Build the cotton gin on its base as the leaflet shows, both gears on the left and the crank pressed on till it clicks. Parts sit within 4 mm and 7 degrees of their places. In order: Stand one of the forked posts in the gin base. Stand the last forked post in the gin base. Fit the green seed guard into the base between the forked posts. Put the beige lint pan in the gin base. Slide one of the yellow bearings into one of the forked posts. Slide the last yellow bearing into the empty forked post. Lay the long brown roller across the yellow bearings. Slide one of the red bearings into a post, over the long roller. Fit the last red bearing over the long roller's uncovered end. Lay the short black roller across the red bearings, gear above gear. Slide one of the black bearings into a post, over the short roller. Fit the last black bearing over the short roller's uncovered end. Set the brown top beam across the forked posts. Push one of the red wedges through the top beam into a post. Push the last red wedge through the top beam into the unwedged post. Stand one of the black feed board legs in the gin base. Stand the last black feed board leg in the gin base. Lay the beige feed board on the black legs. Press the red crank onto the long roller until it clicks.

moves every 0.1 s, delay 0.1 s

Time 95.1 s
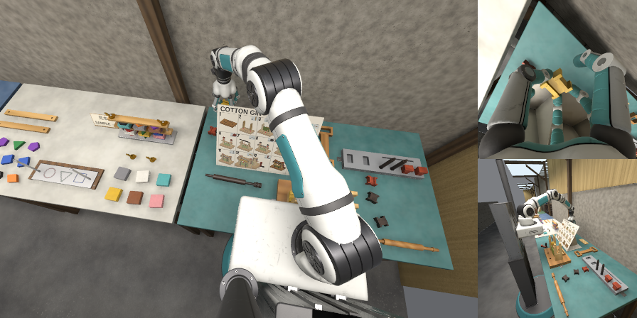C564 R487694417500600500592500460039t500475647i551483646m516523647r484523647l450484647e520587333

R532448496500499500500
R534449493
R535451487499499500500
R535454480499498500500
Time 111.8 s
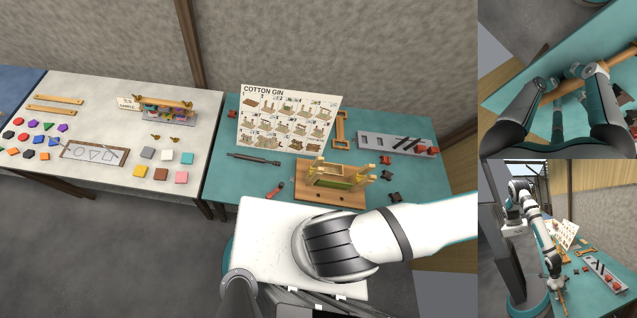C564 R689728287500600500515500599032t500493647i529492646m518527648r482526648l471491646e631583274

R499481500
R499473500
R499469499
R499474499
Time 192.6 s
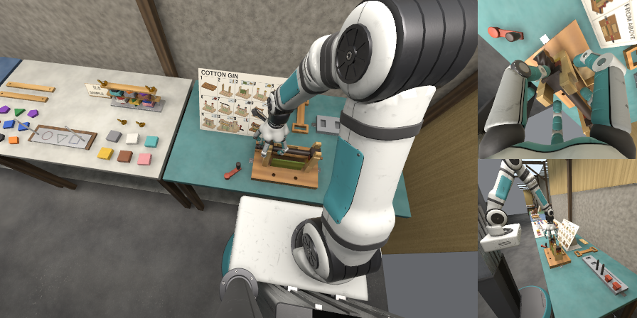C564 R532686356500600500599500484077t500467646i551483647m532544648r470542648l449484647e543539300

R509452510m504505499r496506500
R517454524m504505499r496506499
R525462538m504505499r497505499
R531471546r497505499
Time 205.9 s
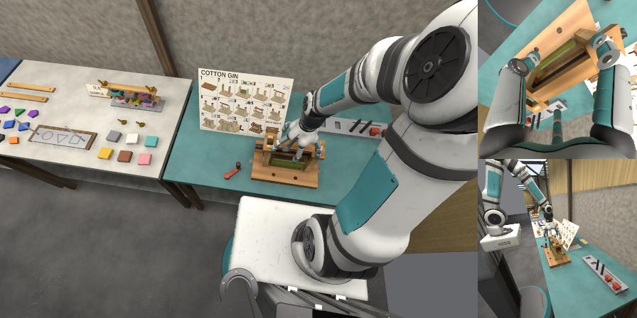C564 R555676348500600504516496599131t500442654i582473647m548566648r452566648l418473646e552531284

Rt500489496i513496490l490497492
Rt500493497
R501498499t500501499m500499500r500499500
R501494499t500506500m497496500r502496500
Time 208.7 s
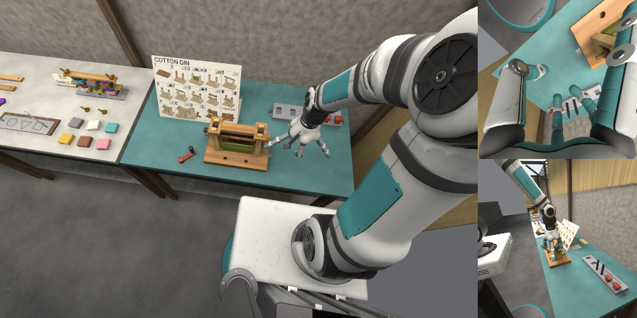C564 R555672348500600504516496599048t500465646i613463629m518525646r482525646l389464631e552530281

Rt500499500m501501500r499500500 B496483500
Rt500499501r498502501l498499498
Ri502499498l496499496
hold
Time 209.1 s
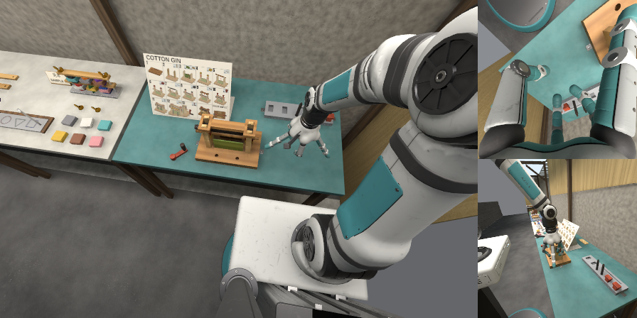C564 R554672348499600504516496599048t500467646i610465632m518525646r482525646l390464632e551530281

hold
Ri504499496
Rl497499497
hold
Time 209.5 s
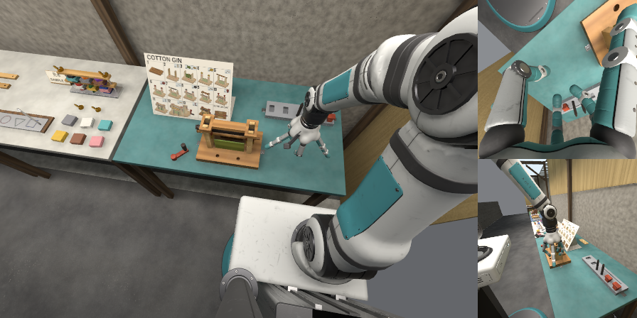C564 R555672348500600504516496599048t500468647i610465632m519525646r481525647l390464632e552530280

Ri504498496l496499496
hold
Ri503499497
R502499500i500500499
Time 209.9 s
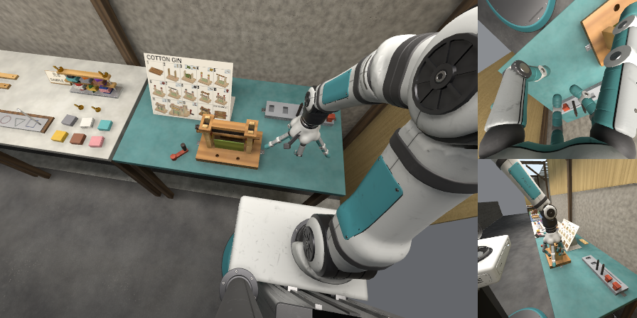C564 R555672348500600504516496599048t500468647i612463630m519525646r481525647l390464631e552530280

R508497506l498499498
R516497515i501500499l497499497
R527501528i502499498
R537506539499500500500i502499498
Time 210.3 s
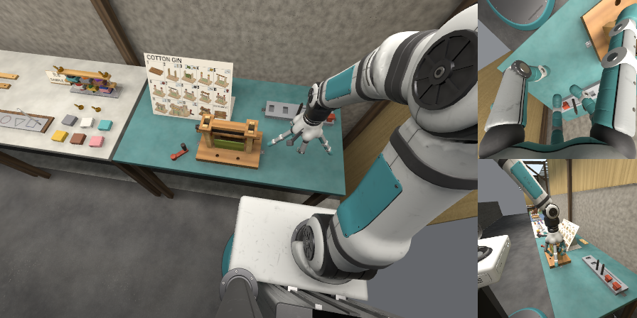C564 R558671351500600504516496599048t500468647i610464632m519525646r481526647l389464631e553531283

R542510543i504499496
R543513544
R542514543500500499500
R542515543
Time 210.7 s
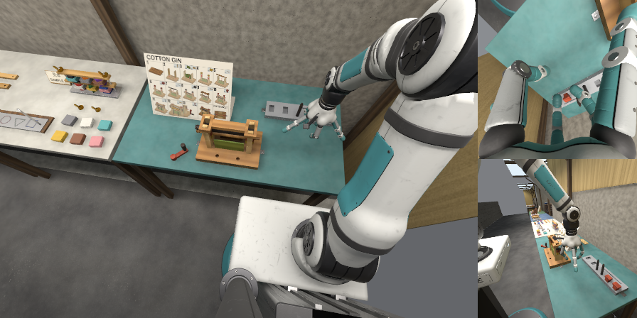C564 R575675369499600503515497599048t500468647i610464632m519525646r481526647l389464631e561539299

R541516542500501500500
R541517542
R541518543500500499500
R540520542
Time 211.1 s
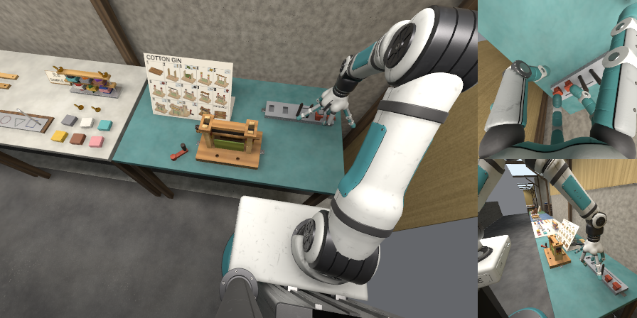C564 R594683389499600502516499599048t500468647i611464631m519525646r481526647l389464631e570553315

R539522541500500499500
R538524540
R532525534
R525524526
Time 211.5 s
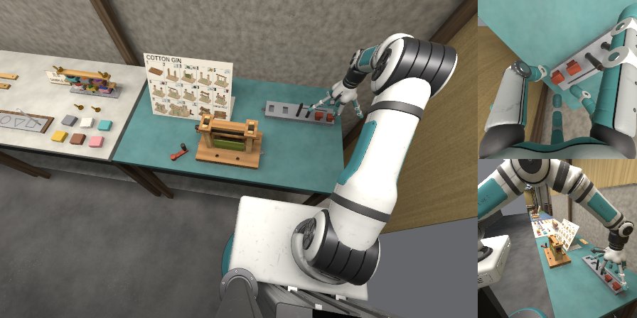C564 R611693407500600500516500599048t500468647i611464631m519525646r481526647l389464631e580574328

R515519516500500499500
R507513507
R501506502501500500500
R500501500
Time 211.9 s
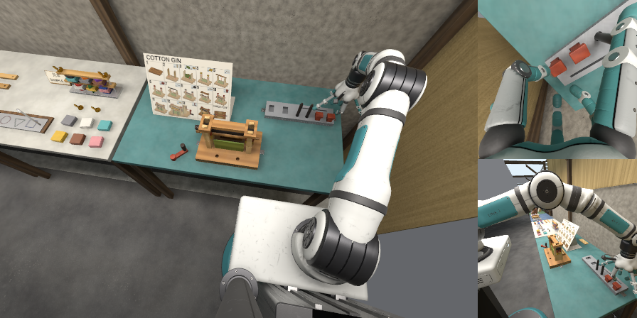C564 R619702415500600499516501599048t500468647i611464631m519525646r481526647l389464631e584589333

R500499499
hold
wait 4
R499499499
hold
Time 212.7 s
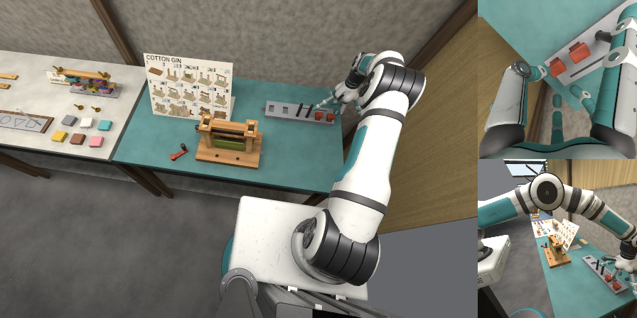C564 R619703416500600500516500599048t500468647i611464631m519525646r481526647l389464631e584590333

hold
hold
R500509499
R499519499
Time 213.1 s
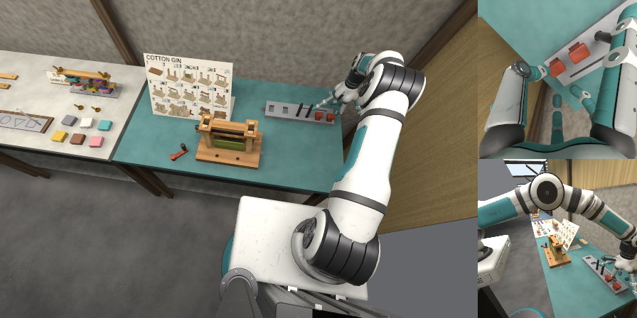C564 R619703416500600500516500599048t500468647i611464631m519525646r481526647l389464631e584590334

R499527499
R500528499
R500521499
R500512499
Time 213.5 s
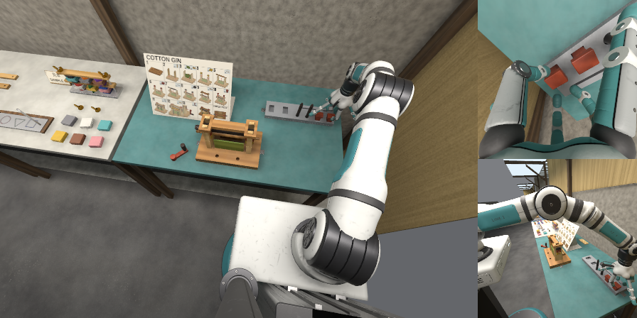C564 R618715416500600500516500599048t500468647i611464631m519525646r481526647l389464631e585597335

R500505499
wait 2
Rt500502500i502499498m499499500r501499500l498499498
Rt500506500m497496500r503496500
Rt500509500m495494500r505493500
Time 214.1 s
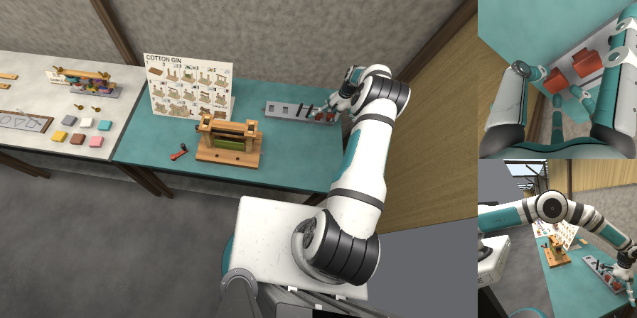C564 R618717416500600500516500599047t500468647i611464631m519525646r481525647l389464631e585600336

Rt500510500m494492500r507491500l499500499
Rt500511500m493491500r507490500
Rt500506500m495493500r505493500
Rt500512493i500500499m495493495r505492494l501500500
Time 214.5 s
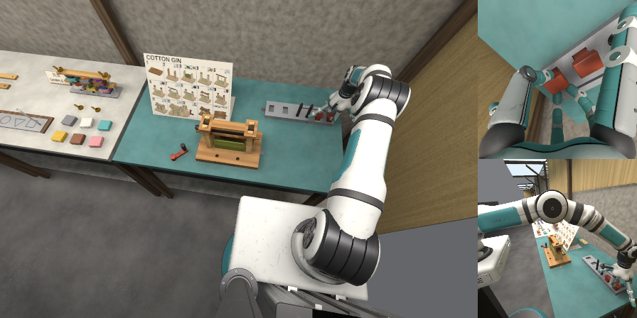C564 R618717416500600500516500599030t500477648i611464631m513519647r487519648l388464630e585600336

Rt500524483i497501502m490484487r511484486l503501502
Rt500531476i495502505m486478481r515477480l505502504
Ri495502504m488479484r514478483l505502504
Rt500530479i496501503m488477485r512476484l504501503
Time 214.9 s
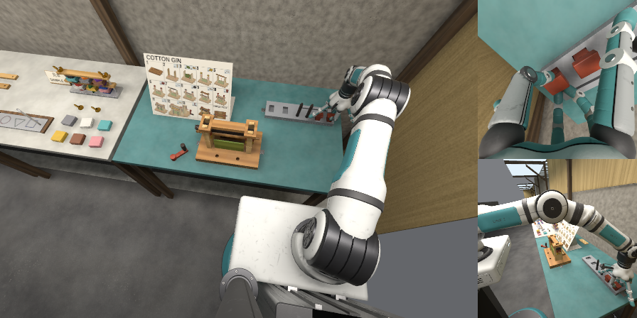C564 R618717416500600500516500599025t500479646i606466635m510518645r490518645l395466636e585600336

R500498499i496501503m489477485l502500501
Ri494502504m490477485r510476484
R500497499m490476485r510475484l499500499
R500491499
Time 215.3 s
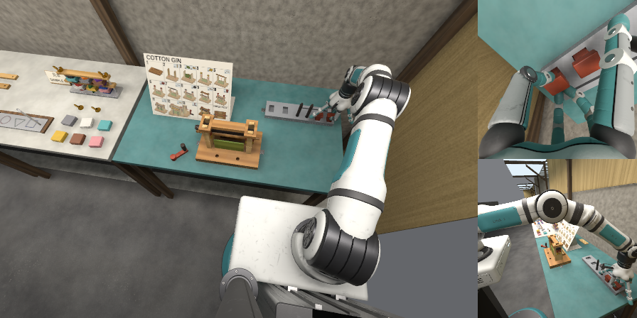C564 R618717416500600500516500599025t500480645i601467639m510518645r490518645l402468642e585600336

R500482499i497501502l497499498
R500473499i496501502m491476485r509475485
R500468499
R500475498
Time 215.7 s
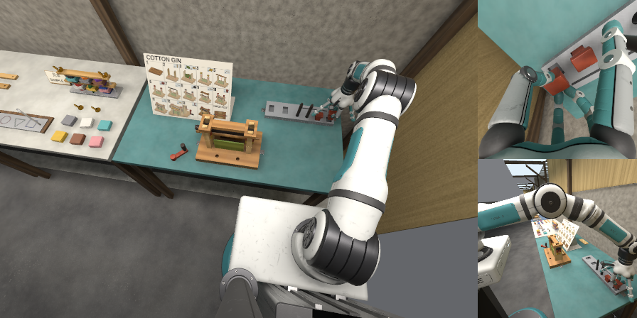C564 R618710416500600500516500599025t500480645i596469642m510518645r490518645l404469642e584595335

R500484499i497501501m492475485r509474484
R500493499
Ri497501501r508474484
Ri497501501m492475485
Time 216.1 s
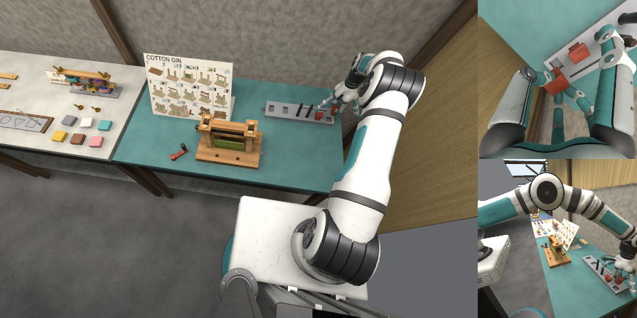C564 R618703416500600500516500599025t500480646i592470644m510518645r490518645l403468642e584590334

hold
R499498498
R493492496m493475485r507474484
R485485493
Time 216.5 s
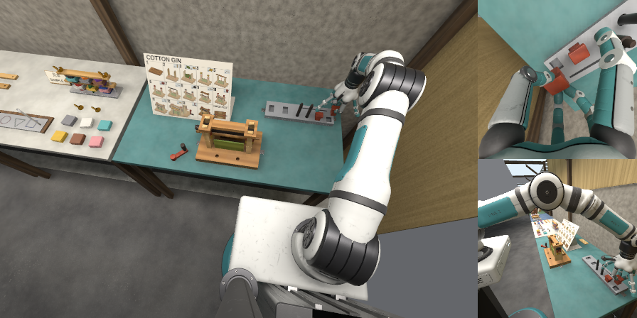C564 R618702415500600500516500599025t500479646i589471645m510518645r490517645l403468642e584589333

R471477488
R458472482m494475486r506474485
R451470480
R450472479
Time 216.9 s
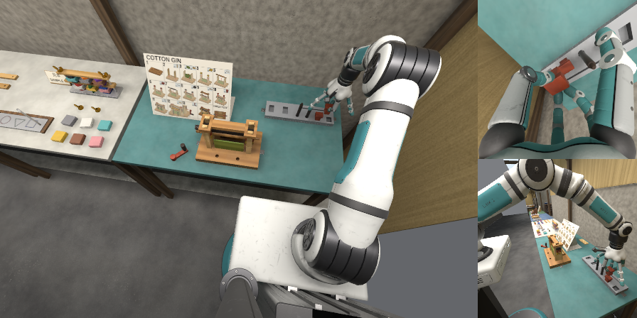C564 R603692410500600501516499599025t500479646i589471645m510517645r490517645l403468642e577575330

R449473478
R449474478
R449475478m496475486r505474485
R449476478
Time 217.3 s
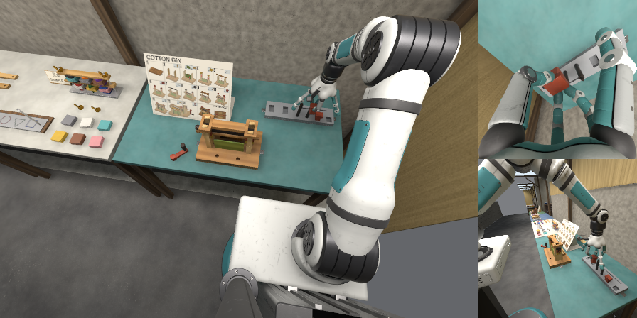C564 R584682402500600501516499599025t500479646i589471645m510517645r489517645l403468642e566558321

R448477478
R448477478r504474486
R448478478
R448480478
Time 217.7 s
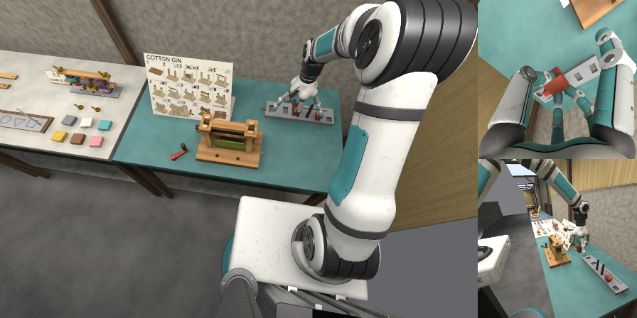C564 R557670391501600501516499599025t500479646i589471645m511517645r489517645l403468642e555546311

R447481478
R447483477m497475487r503473486
R447486477
R448491477
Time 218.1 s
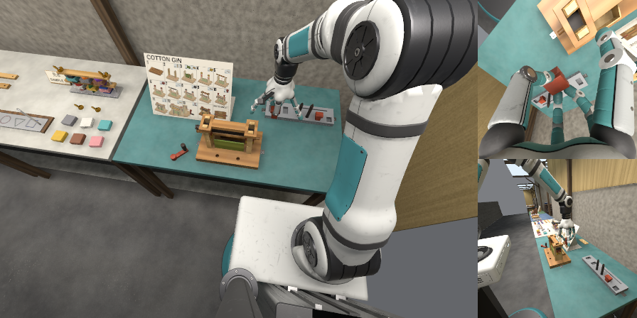C564 R533663382501600501516499599025t500479646i589471645m510517645r489517646l403468642e546540301

R454500480
R464507485m498475487r502474486
R479511490
R492510495
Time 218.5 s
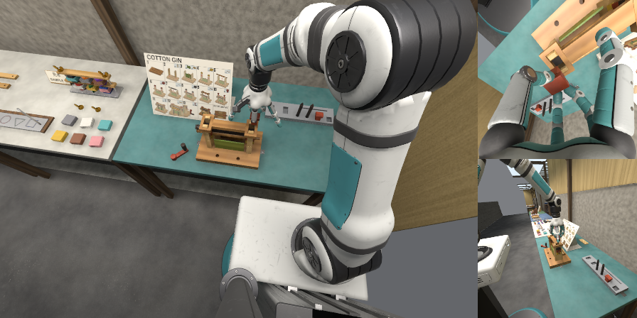C564 R515664374501600500516500599025t500479646i589471645m511517645r489517646l402468642e539538297

R499506498
Rt500531478m499475487
R500500499
hold
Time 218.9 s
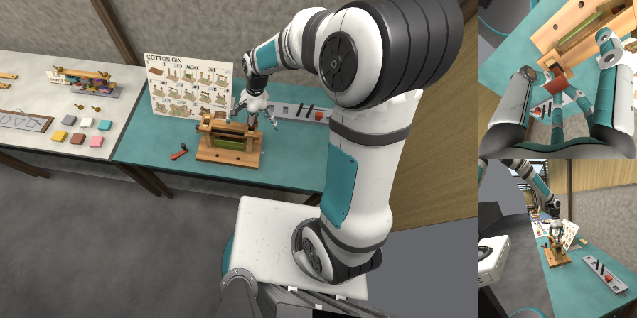C564 R514667374500600500516500599025t500479646i589471645m511517645r489517646l402468642e538539298

Rm500475487r501473486
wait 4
R502499498m501475487r500473486
hold
hold
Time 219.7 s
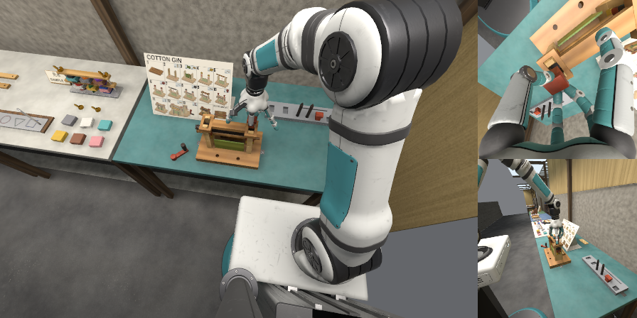C564 R514667374500600500516500599025t500479646i589471645m511517645r489516646l402468642e538539298

hold
R502502499499500500500
R502506499497500499500m502475488r499473487
R501507499
R501506499
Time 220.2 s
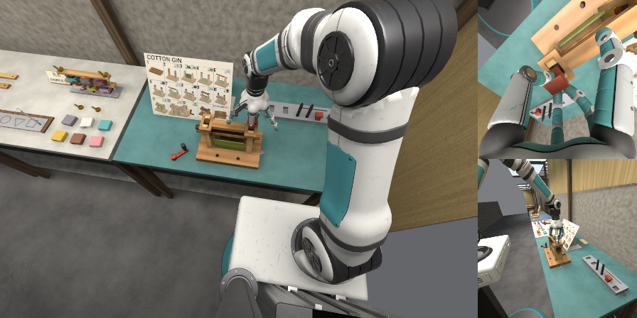C564 R514668374500600499516501599025t500479646i589471645m511517645r489516646l402468642e537540300

R501505498
R501504498
hold
R501500499m503475488r498473486
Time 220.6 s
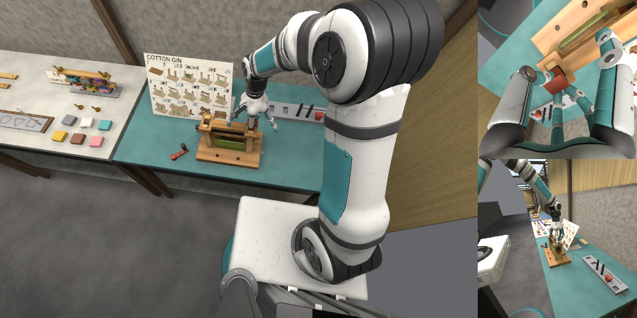C564 R514671373501600498516502599025t500478646i589471645m511516645r489516646l402468642e537541302

hold
hold
R501504498
R501508498r497473487
R501512498
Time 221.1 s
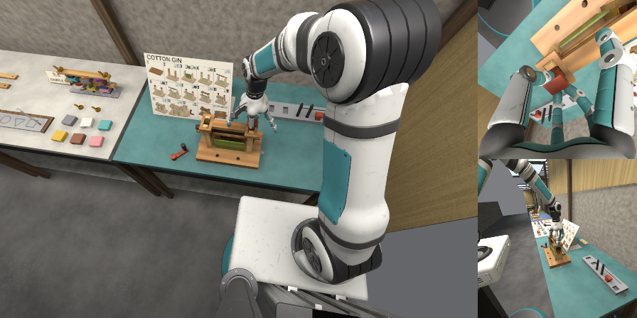C564 R514672374501600498516502599025t500478646i589471645m512516645r489516645l402468642e537541302

R501514498
R501513498
R502512498
R502510498m504475489r495473487
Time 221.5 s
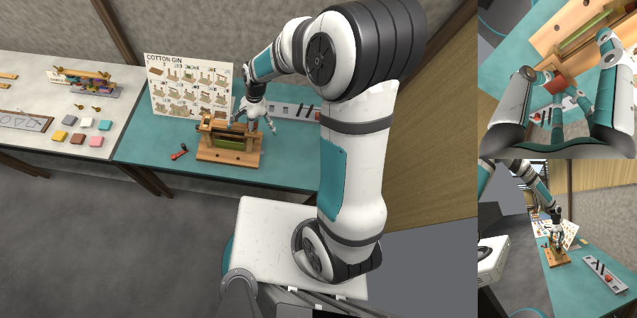C564 R514677374501600498516502599025t500478646i589471645m512516645r489516645l402468642e536543305

R501509498
hold
Rt500532479m485480485r515479484
R502503497
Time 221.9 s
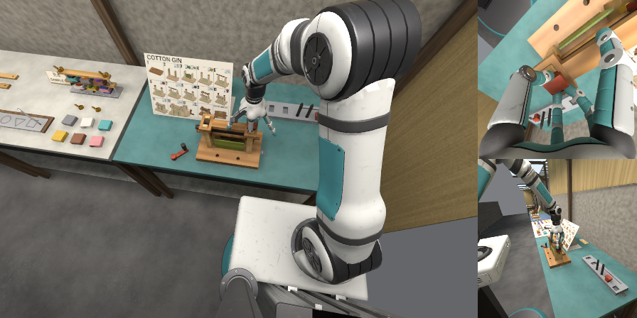C564 R514678374501600498516502599024t500478646i589471645m511516645r489516645l402468642e536544306

R502500497
R502499498m489478485r512477484
hold
Rt500530480m491476485r510475484
hold
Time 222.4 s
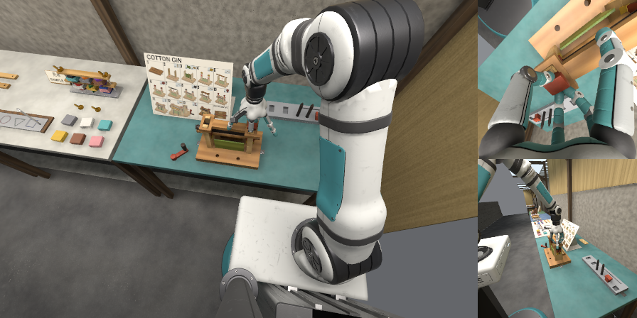C564 R514678373501600497516502599024t500479646i589471645m508517645r491517645l402468642e536544305

Rt500523486m491483489r509482488
Rt500508496m497494497r503493497l499500500
Rt500499500m500501500r500501500
R501500499
Rm501500500r499500500
Rt500500499m501500500r499500500l501500501
Rt500498500i502499499m503502500r497502500l500500501
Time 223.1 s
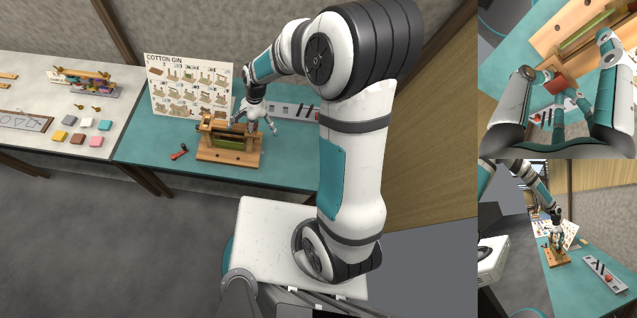C564 R514678373501600497516502599028t500477646i589471645m509519645r491519646l402468641e536544305

Rt500493500i509497495m506506500r493506500l495498496
Rt500490500i513496493m509507501r490508500l492498494
Rt500493500i517495489m507505501r493505501l488496491
Rt500497500i514495490
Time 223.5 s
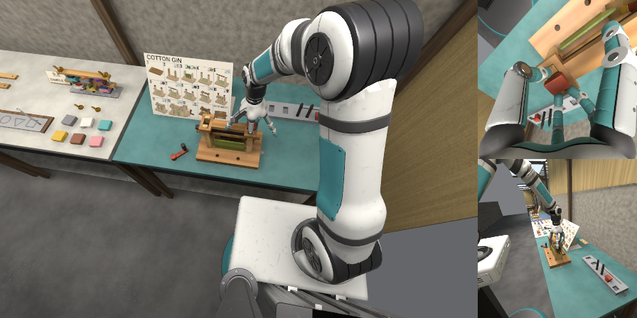C564 R514678373501600497516502599044t500469646i598468640m515524645r484525645l400468640e536544305

Ri511496492m502501501l492497494
hold
Ri504499497l496499496
Rl496499496
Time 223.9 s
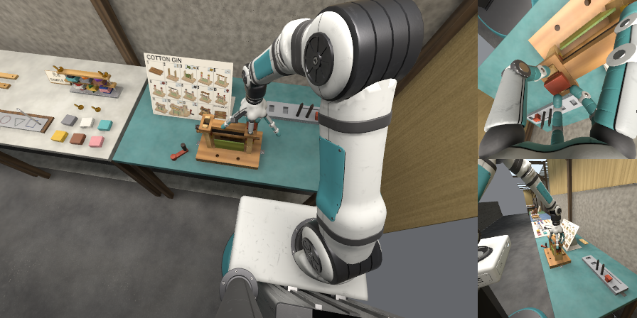C564 R514678373501600497516502599048t500467646i612464630m518526646r482526646l391465633e536544305

hold
hold
R501489499
R502478500
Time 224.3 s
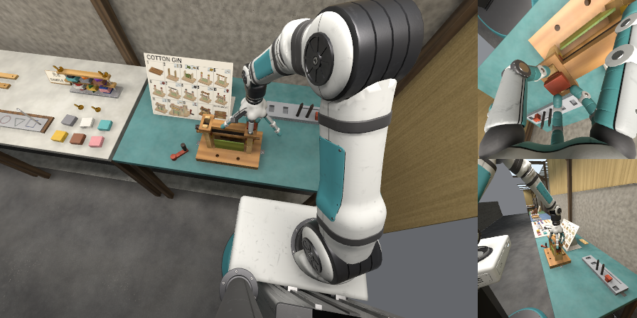C564 R514677373501600497516502599048t500467646i613463629m519526647r482526646l388464630e536544305

R510467504
R521463508
R537472516
R549486523
